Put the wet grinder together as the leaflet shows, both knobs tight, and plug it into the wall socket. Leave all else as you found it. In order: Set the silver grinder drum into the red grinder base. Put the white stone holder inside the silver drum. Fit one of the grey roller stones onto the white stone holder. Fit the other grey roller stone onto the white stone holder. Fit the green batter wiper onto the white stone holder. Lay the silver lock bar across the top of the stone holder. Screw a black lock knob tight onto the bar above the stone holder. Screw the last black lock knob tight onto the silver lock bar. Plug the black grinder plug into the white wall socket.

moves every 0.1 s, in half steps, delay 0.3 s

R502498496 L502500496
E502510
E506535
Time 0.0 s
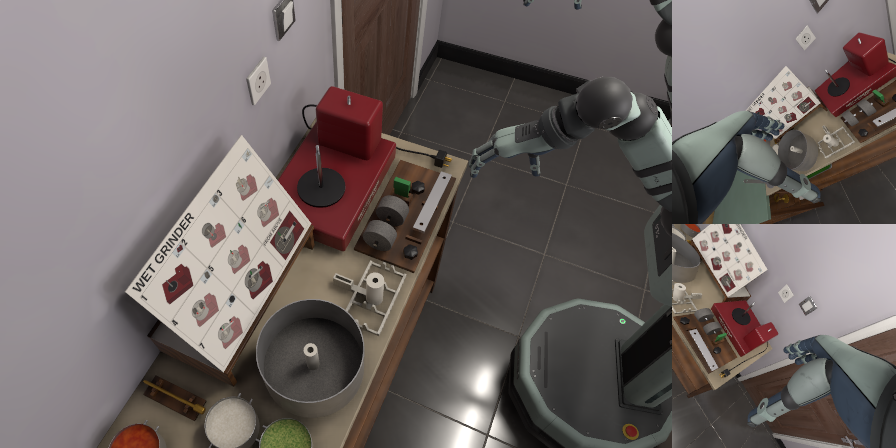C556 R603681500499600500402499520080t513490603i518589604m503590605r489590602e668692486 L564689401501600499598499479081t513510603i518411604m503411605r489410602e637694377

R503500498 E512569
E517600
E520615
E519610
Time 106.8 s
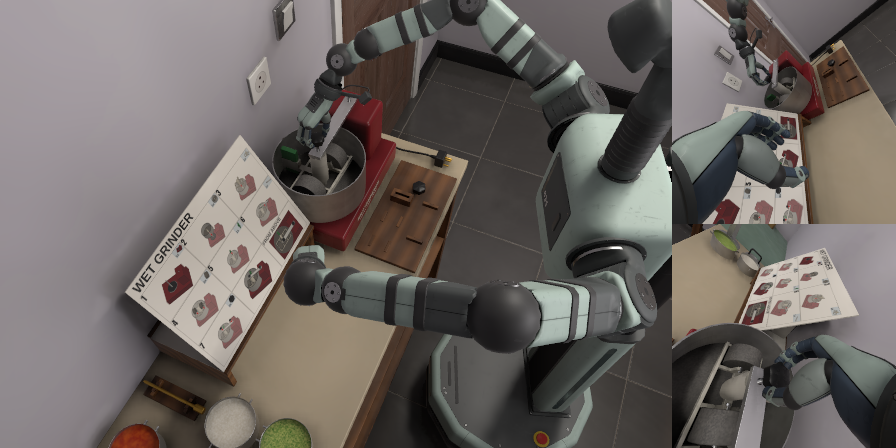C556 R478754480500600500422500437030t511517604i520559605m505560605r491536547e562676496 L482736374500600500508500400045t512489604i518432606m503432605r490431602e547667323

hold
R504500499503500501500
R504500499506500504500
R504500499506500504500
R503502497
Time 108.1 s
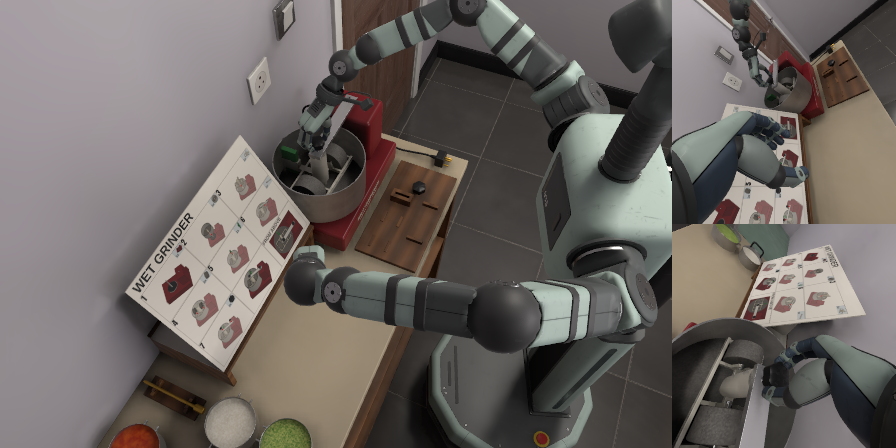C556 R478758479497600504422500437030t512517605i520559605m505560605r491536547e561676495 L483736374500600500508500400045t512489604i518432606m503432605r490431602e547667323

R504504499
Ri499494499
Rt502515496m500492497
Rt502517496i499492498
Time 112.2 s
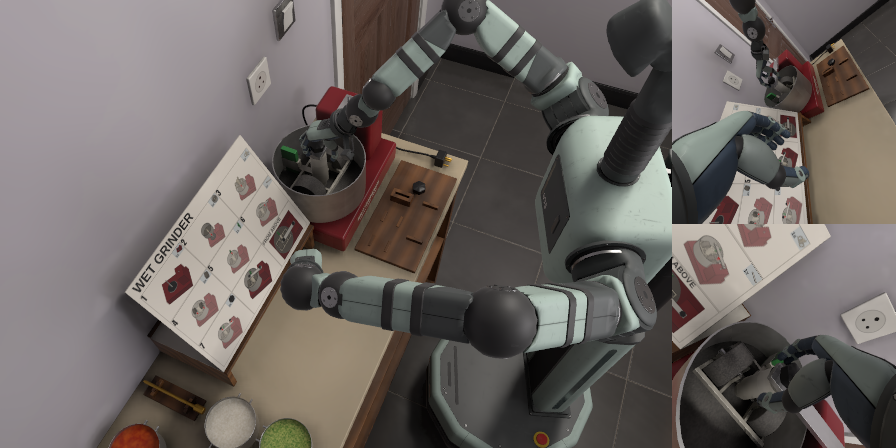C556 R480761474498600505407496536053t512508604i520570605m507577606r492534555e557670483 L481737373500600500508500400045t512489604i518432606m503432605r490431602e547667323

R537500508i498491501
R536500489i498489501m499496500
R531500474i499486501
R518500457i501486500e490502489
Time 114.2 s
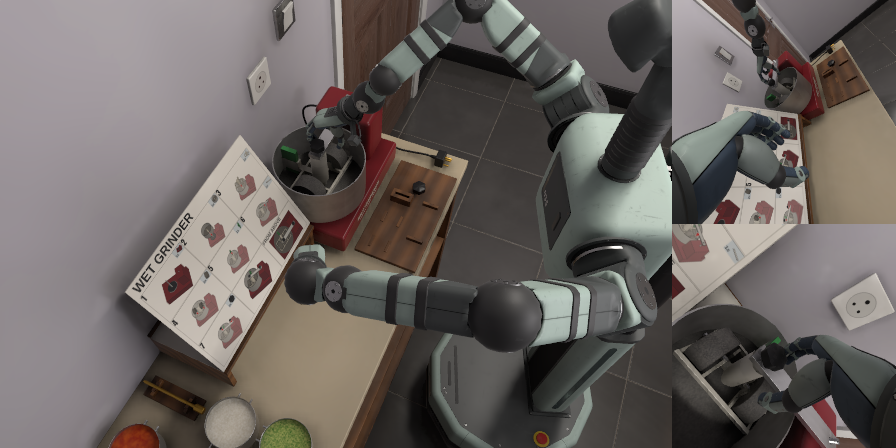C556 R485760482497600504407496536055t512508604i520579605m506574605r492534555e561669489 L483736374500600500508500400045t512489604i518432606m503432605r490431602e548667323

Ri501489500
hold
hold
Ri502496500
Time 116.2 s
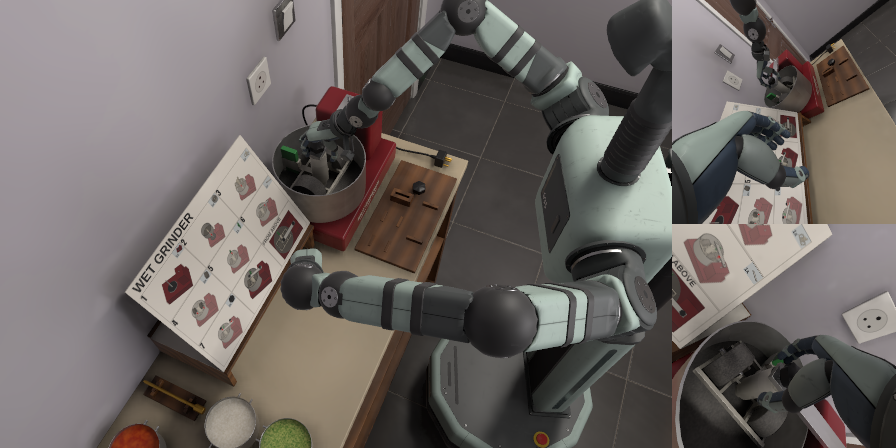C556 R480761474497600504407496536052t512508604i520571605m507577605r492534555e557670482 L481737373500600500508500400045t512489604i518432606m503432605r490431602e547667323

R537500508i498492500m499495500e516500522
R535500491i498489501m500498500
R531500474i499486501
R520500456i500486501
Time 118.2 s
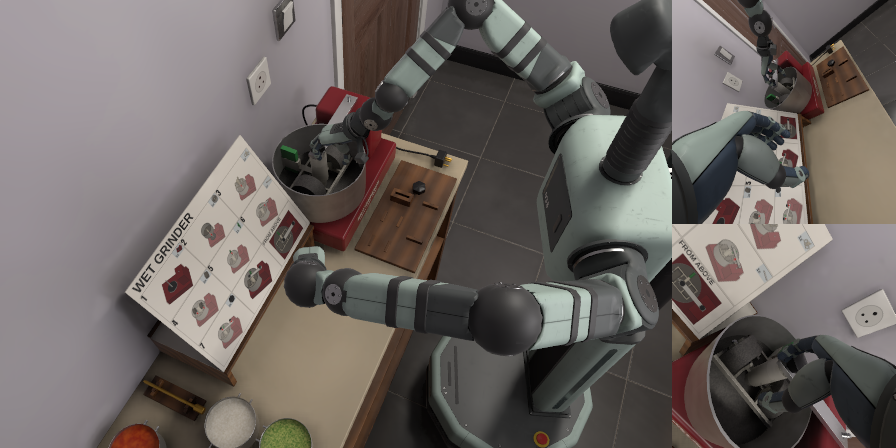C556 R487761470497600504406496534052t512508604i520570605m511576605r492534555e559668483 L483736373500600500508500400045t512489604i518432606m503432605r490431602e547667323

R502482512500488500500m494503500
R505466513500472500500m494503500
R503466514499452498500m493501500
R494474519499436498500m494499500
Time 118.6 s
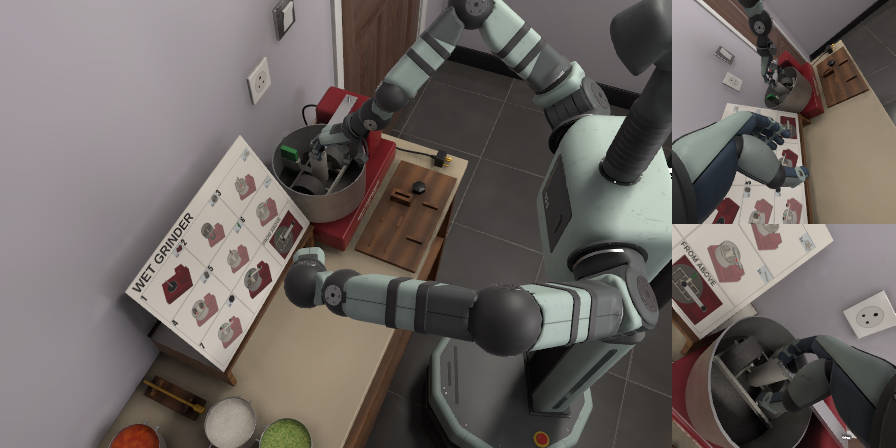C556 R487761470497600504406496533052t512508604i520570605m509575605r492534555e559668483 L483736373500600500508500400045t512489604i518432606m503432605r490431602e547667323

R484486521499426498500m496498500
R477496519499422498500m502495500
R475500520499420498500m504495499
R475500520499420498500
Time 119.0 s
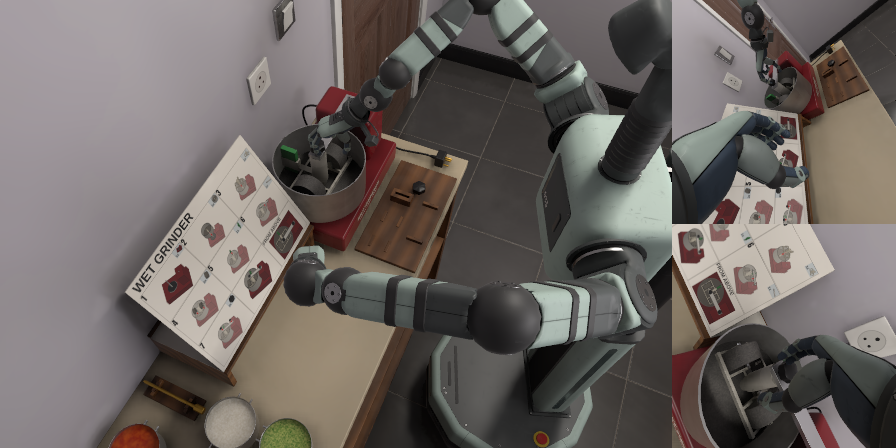C556 R487756472498600503400497509052t512508604i520570605m503577606r492534555e566666492 L482736374500600500508500400045t512489604i518432606m503432605r490431602e547667323

R475500520499418498500m502498500
R479502518499420496500
R487514511499424496500
R497524503499432498500
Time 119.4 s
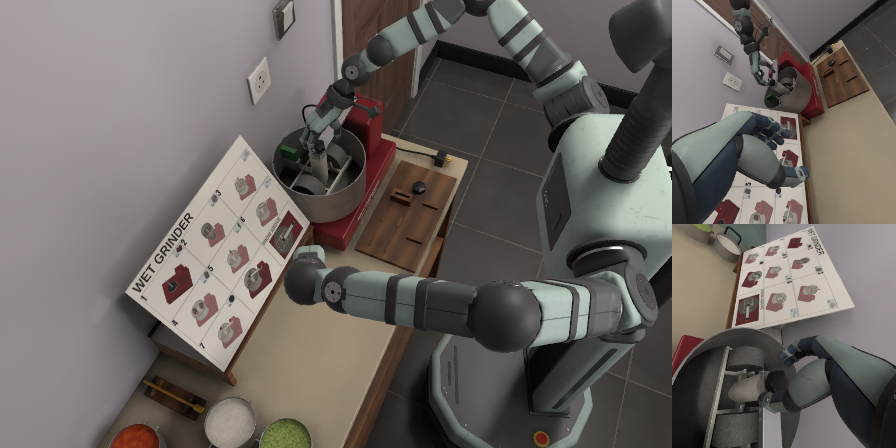C556 R481755477498600501415499448050t512508604i520570605m505571605r492534555e565673497 L482736374500600500508500400045t512489604i518432606m503432605r490431602e547667323

R502526499499446498500
R504518499499462498500
R506508498499480498500
R506500498
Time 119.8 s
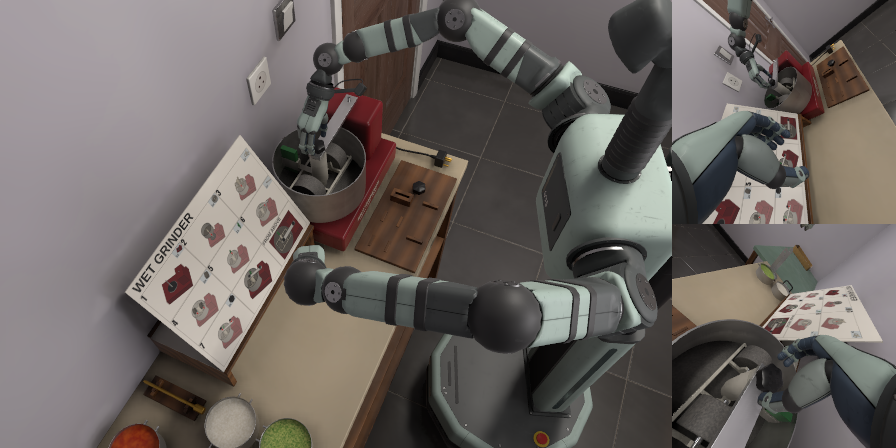C556 R478758480499600501455500411049t512508604i520570605m505571605r492534555e555686494 L482736374500600500508500400045t512489604i518432606m503432605r490431602e547667323

hold
R504498499
Rt500502500i500498500m500498500
Rt500505500i500494500m500495500
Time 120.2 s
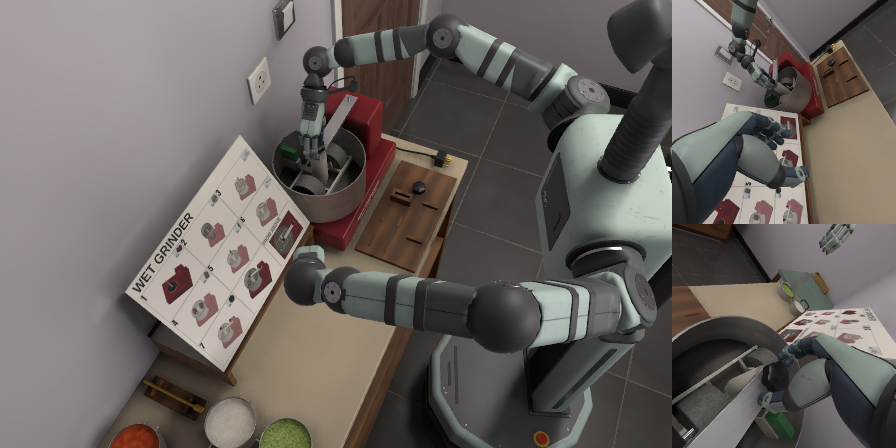C556 R478761480501600500471500404049t512508604i520570605m505571605r492534555e552693492 L482736374500600500508500400045t512489604i518432605m503432605r490431602e548667323

R503498501m500495500
Rt500505500i500495500m500495500
R504498500t500504500i500495500m500495500
Rt500504500m500495500
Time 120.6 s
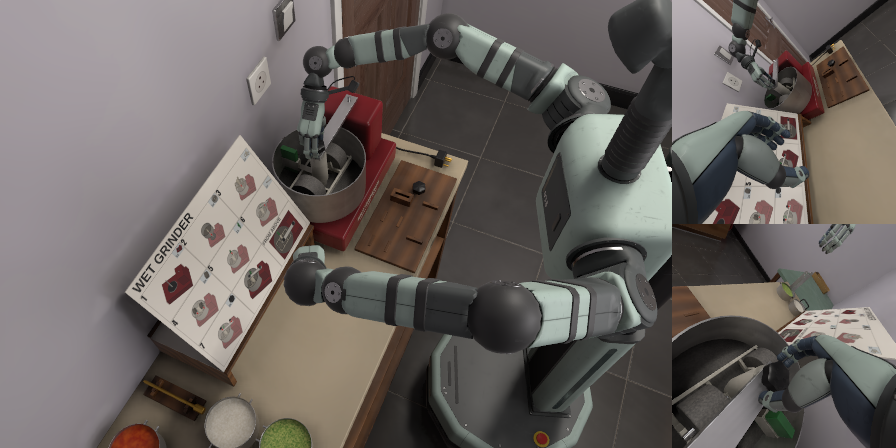C556 R478761480501600500471500404044t512511604i520567605m505568605r492534555e552693492 L482736374500600500508500400045t512489604i518432606m503432605r490431602e547667323

Rt500504500i500496500m500495500
Rt500504500i500501500m500495500
R504498499501504502500t500499500i499500500m500499500
R504498499501522502500t501509498i499496499m500496498r500500499
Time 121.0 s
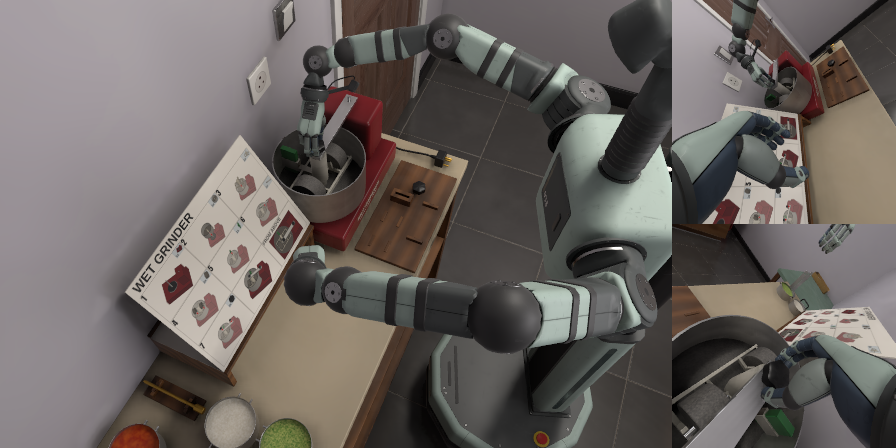C556 R478761480501600500471500404034t512516604i520562605m505562605r492534555e552694492 L483736374500600500508500400045t512489604i518432606m503432605r490431602e548667323

R506498500500542500500t502518496i499491499m500492497r500500497
R506498500500554500500t502515497i499493499m500493498
R504498499500556500500t503516497i499493499m499492498
R504498499500556500500t504517496i499491498m499490497r500500498
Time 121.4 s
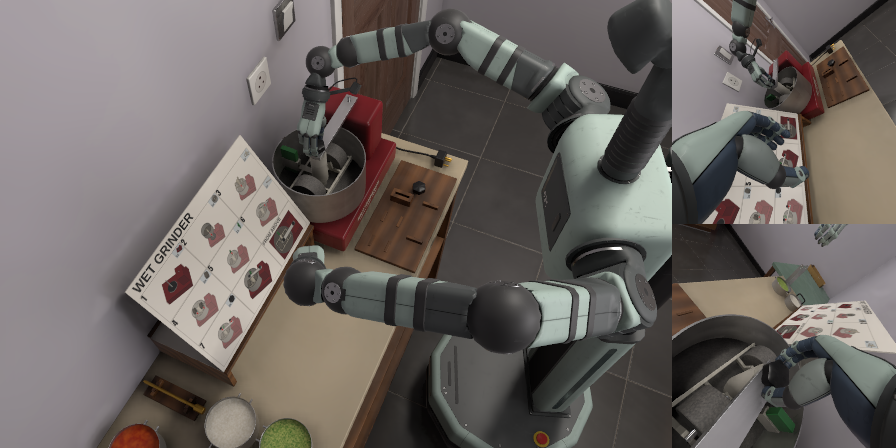C556 R478761480500600500461500408031t512517604i520561605m505560605r492534555e553691493 L482736374500600500508500400045t512489604i518432606m503432605r490431602e548667323

R504498499503556501500t505520495i499490498m499489496r500500498e521474511
R504498499503556501500t506522493i499489497m500488495r500500498
R504498499500554500500t507524493m500487495r500500498
R504498499500540500500i498489497r500500498
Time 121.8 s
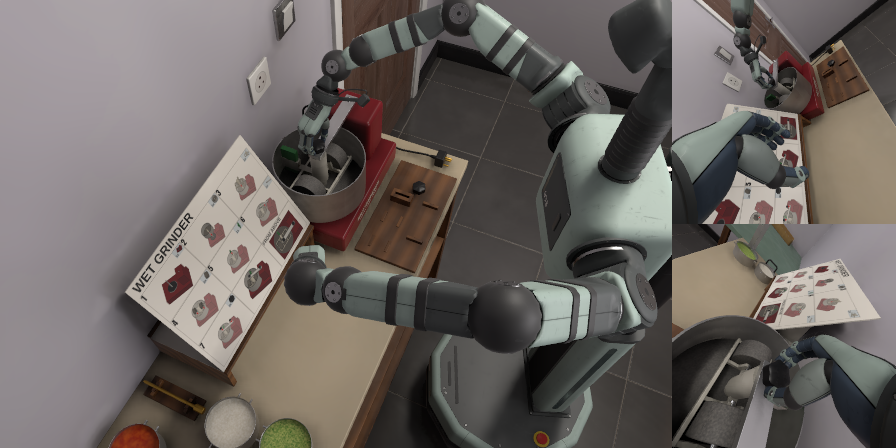C556 R478761480500600500428500430030t510518604i520560605m505561605r492534552e558683496 L483736374500600500508500400045t512489604i518432605m503432605r490431602e548667323

R504496499500526500500t508523493r500501498
R504498499500496500500
Rt509524493r500501498
hold
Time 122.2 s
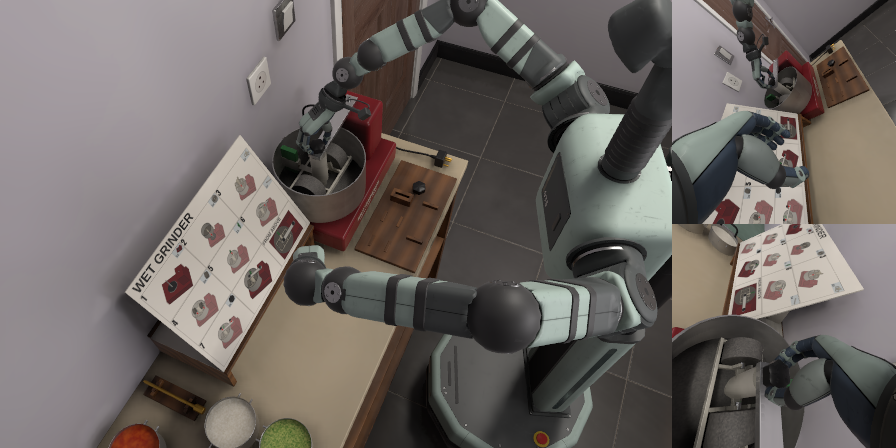C556 R478761480500600500410500457029t509518604i521560605m506561605r492534549e562678498 L482736374500600500508500400045t512489604i518432606m503432605r490431602e547667323

hold
hold
Rt507528490i498486496m498485494r500501500
Rt508537484i498482494m498480492
R504498499t509538483i497481494
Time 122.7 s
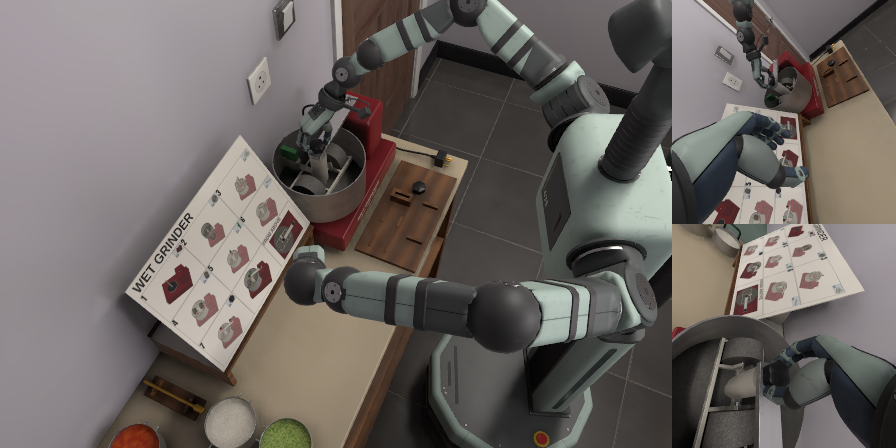C556 R478761480500600500411500454029t511518604i520560605m506561605r492535547e562678497 L483736374500600500508500400045t512489604i518432606m503432605r490431602e547667323

R504498499500504500500t509539481i497478493m500478491
R504498499500516500500
R504498499500530500500
R503498497500538500500
R503498497500540500500
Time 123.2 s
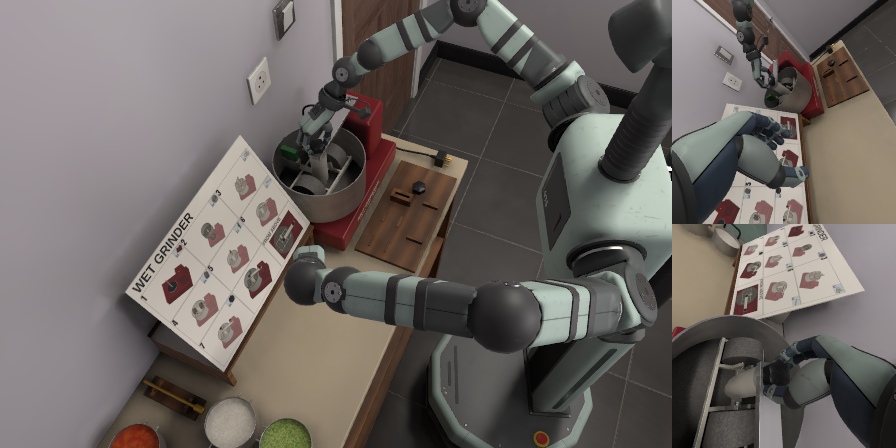C556 R478761480500600500411500454028t512519604i520560605m504560605r492536547e562678497 L482736374500600500508500400045t512489604i518432606m503432605r490431602e547667323

R504498499502540499500
R504498499502540499500
R502498499501540502500
R503498501501540502500t513539481m498477490
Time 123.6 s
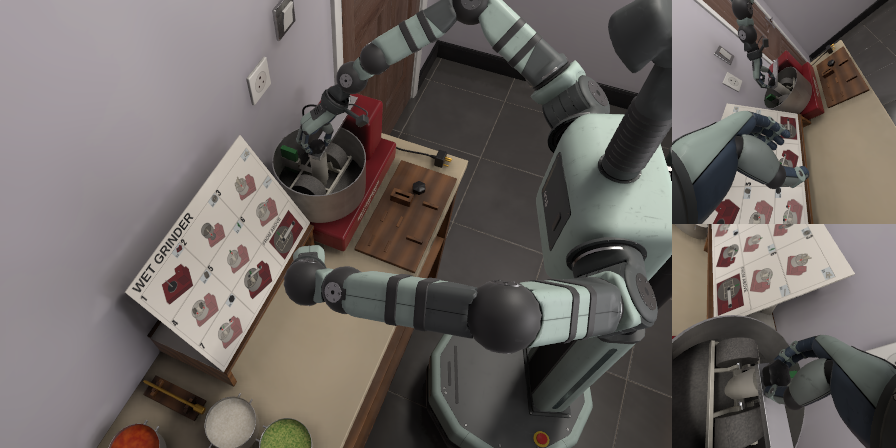C556 R478761480500600499403500476028t510519604i521559605m506560605r492536547e562676497 L483736374500600500508500400045t512489604i518432606m503432605r490431602e547667323

R503498501500540500500
R503498501502540499500
R503498501502540499500t515540480
R503498501500538500500
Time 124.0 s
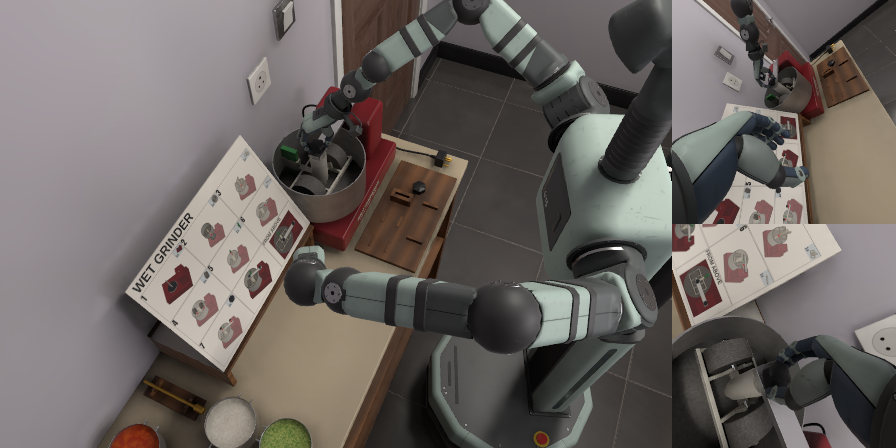C556 R478761480500600500400500504027t508519604i522559605m507560605r492536547e561674493 L483736374500600500508500400045t512489604i518432606m503432605r490431602e547667323

R503498503500532500500
R503498501500522500500t516540480
R503498503500516500500
R503498503500514500500
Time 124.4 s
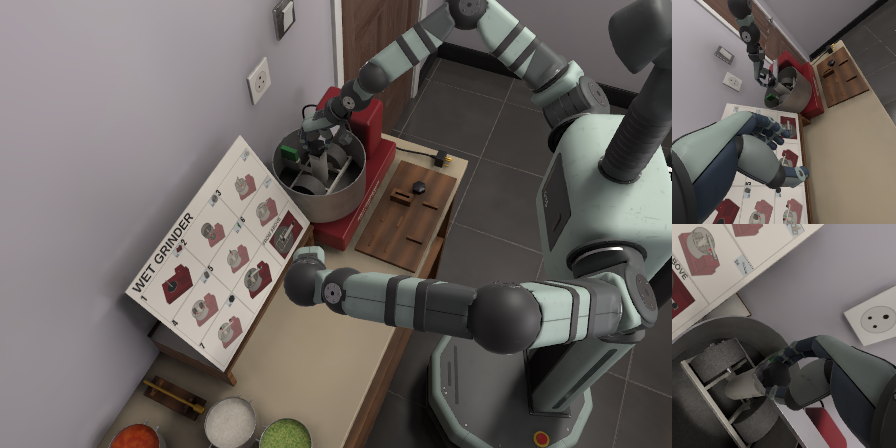C556 R478761480500600500405500530027t509519604i522558605m507560605r492536547e558673488 L482736374500600500508500400045t512489604i518432606m503432605r490431602e547667323

R503498503500516500500
R503498503500516500500
R503498503500516500500t516541479
R503498503502516499500
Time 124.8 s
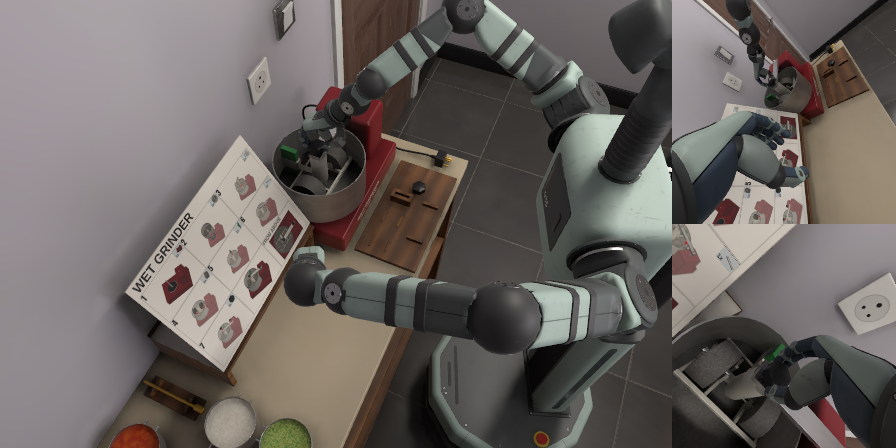C556 R478761480500600500409500541027t510519604i522558605m507560605r492536547e557673485 L483736374500600500508500400045t512489604i518432606m503432605r490431602e547667323

R503498503502516499500
R503498503500516500500
R503498503500516500500e488512491
R503498503500516500500
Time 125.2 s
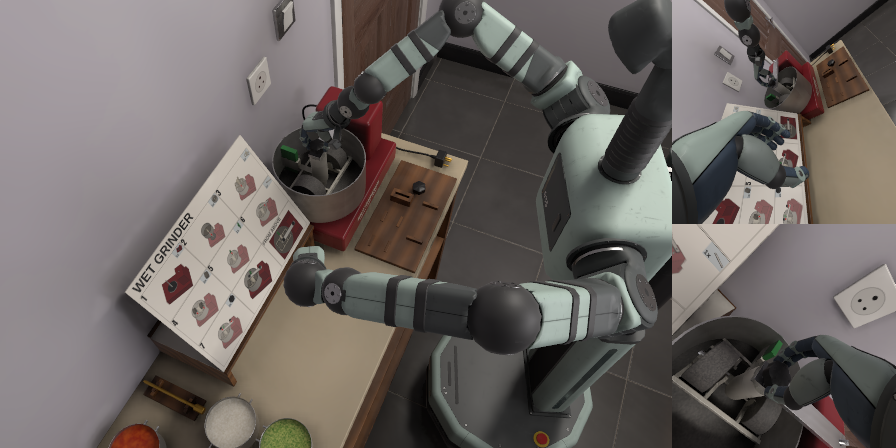C556 R478761480500600500413500550027t510519604i522558605m507560605r492536547e555673483 L482736374500600500508500400045t512489604i518432606m503432605r490431602e547667323

R503498501500498500500
hold
hold
Rt515541479i495479492
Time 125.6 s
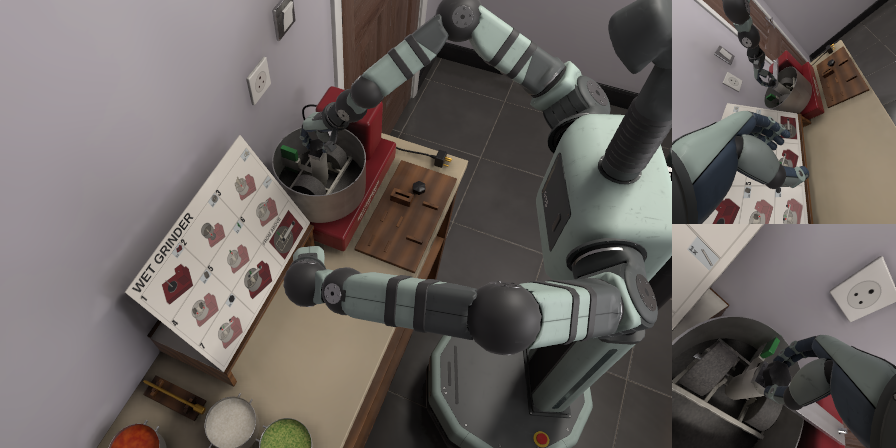C556 R478761479500600500418500557028t510519604i522558605m507560605r492536547e554674481 L482736374500600500508500400045t512489604i518432605m503432605r490431602e547667323

hold
Rt512531488i496485495m498483494
Rt504510498i499495499m499495499
Rt499500500i501500500m501500500
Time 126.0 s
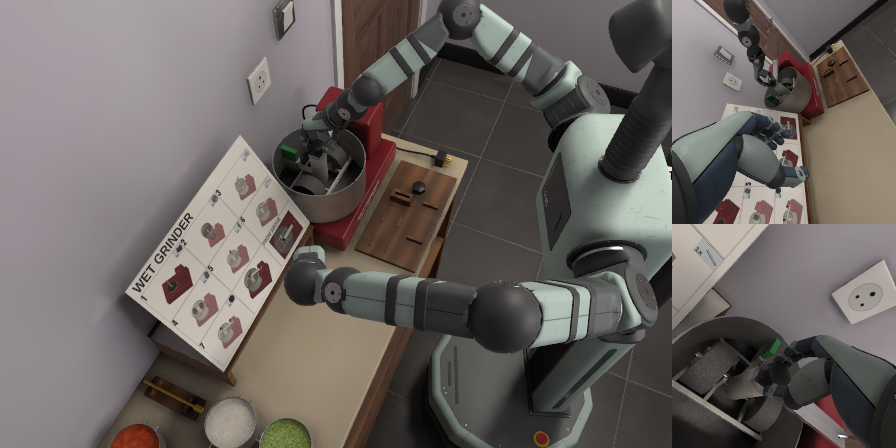C556 R478761480500600500415500553028t512519604i522558605m507560605r492536547e554674482 L483736374500600500508500400045t512489604i518432606m503432605r490431602e547667323

Rt500499500i501501500m501500500
Ri500501500m501500500
R504498500t501500500i500501500m500501500
Rt501498500i500503500m500503500
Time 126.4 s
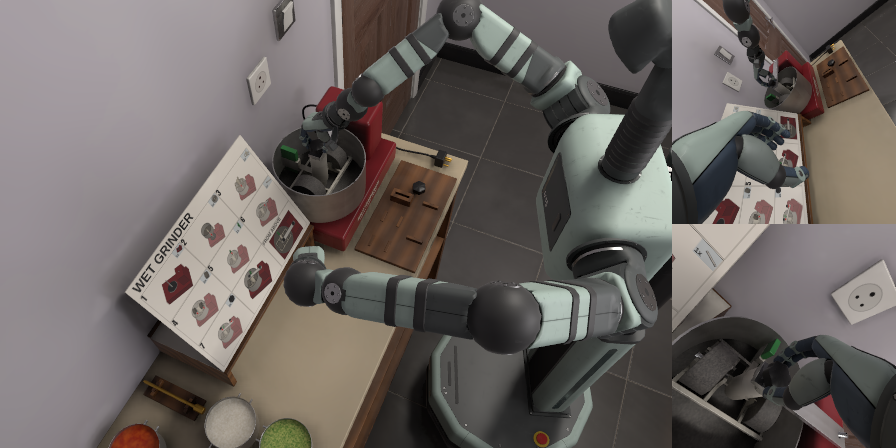C556 R478761480500600500416500554031t510516605i522559605m507562606r492536547e554674482 L482736374500600500508500400045t512489604i518432606m503432605r490431602e547667323

Rt502494499i499507500m499507499r500499503
Rt502492499i498511499m498508499r500499504
Rt501495500i498507500m498505500r500499504
Rt500499500i499502500m499501500r500499504
Rm500498500r500499504
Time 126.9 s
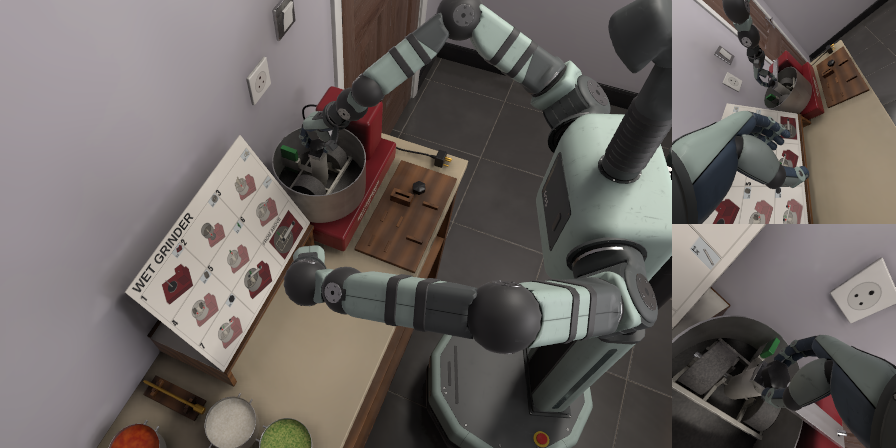C556 R478761480500600500416500555037t512514604i522563605m507565606r492536548e554674482 L483736374500600500508500400045t512489604i518432606m503432605r490431602e547667323

Ri500498500m500498500
Rr500500502
Rr500500501
hold
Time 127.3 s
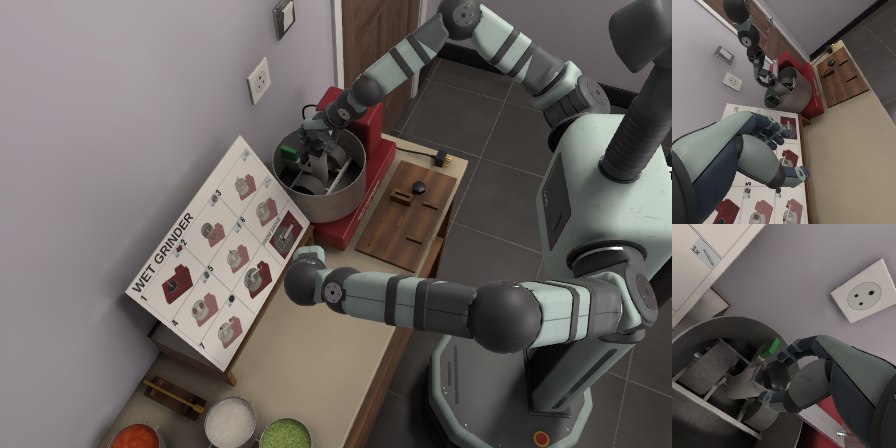C556 R478761480500600500416500555047t513509604i520569605m506569605r492534553e554674482 L483736374500600500508500400045t512489604i518432606m503432605r490431602e547667323

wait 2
R503494501
R504480500
R511468500500496500500
R532466499500488500500
R558474502500478500500
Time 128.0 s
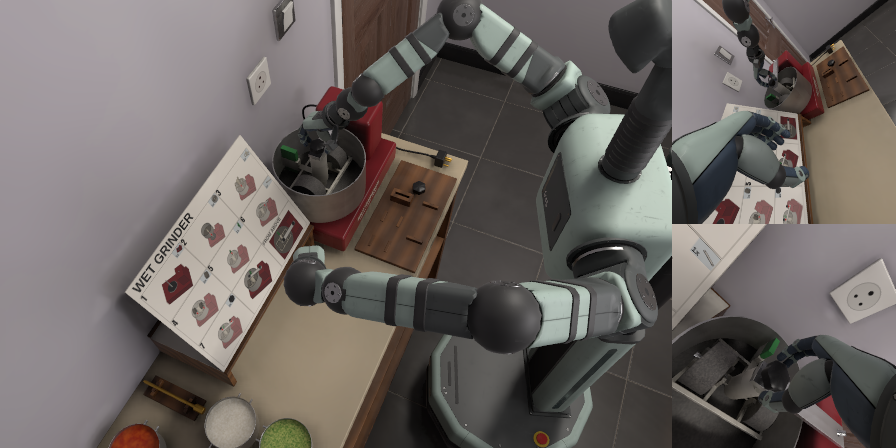C556 R478760480500600500416500555045t512510604i520568605m506568605r492534555e554674482 L483736374500600500508500400045t512489604i518432606m503432605r490431602e547667323

R585486505498468501500
R604496504498460501500
R610502502500456500500
R607508501500458500500
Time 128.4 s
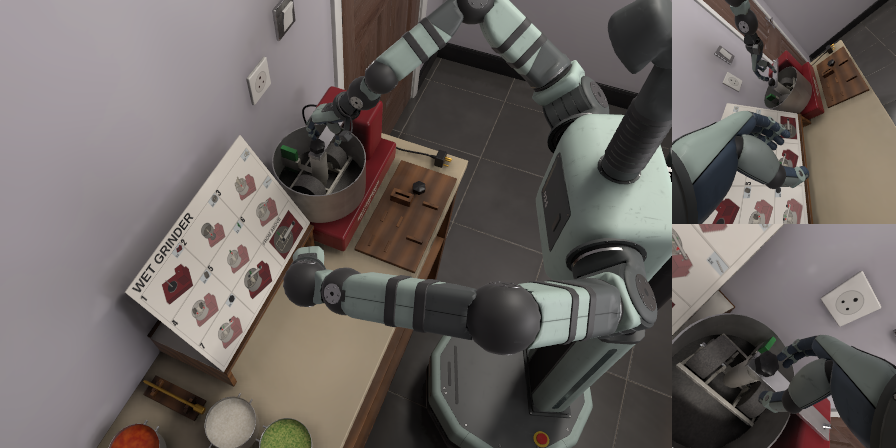C556 R486754480500600500411500545045t512510604i520568605m506568605r492534555e561668487 L482736374500600500508500400045t512489604i518432606m503432605r490431602e547667323

R603518503499464498500
R597530503499472498500
R587548504499482498500
R579562507497490499500
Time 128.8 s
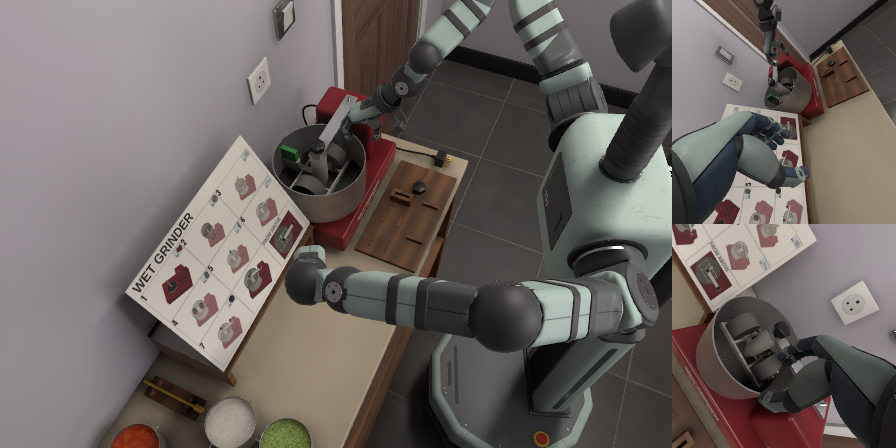C556 R508756481499600500401499516045t512510604i520568605m506568605r492534555e579666503 L483736374500600500508500400045t512489604i518432606m503432605r490431602e547667323

R574572511
R572576512499498498500
R572578512499500498500
R569578509e545572530
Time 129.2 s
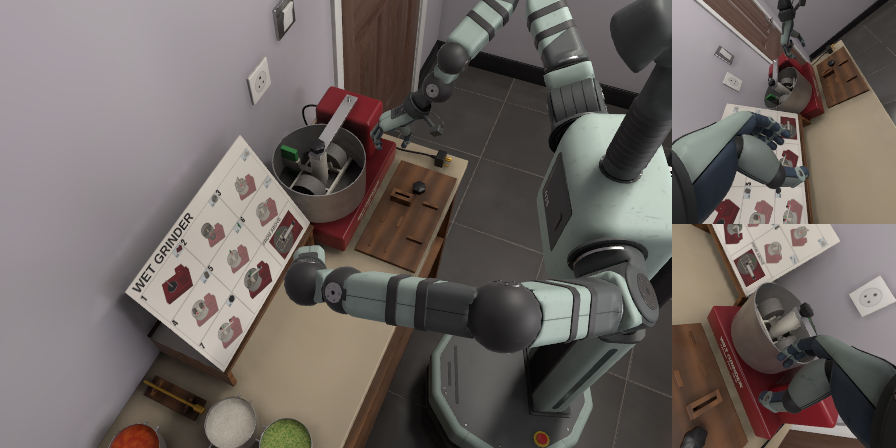C556 R525767482500600499400500504045t512510604i520568605m506568605r492534555e593674516 L483736374500600500508500400045t512489604i518432606m503432605r490431602e547667323

R562582505e523552517
R549584505e511554513
R531580503e534594517
R517572500501500502500e567626514
